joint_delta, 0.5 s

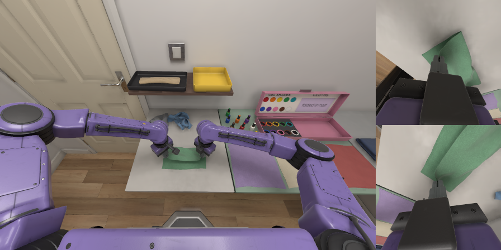R joints 72 35 92 108 -74 -104 -30, 437 -81 66, 0 0 -100, 70 71 0, 2. L joints 109 33 51 112 -66 -68 135, 436 120 64, 0 0 -100, 70 -72 0, 2. Torso joints 747. Base. Head 0 50. Camera 127 0 679, 64 0 -77, 0 -100 0

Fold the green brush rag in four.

R461510472534435537517498 L469497474535419541550499 B500500500
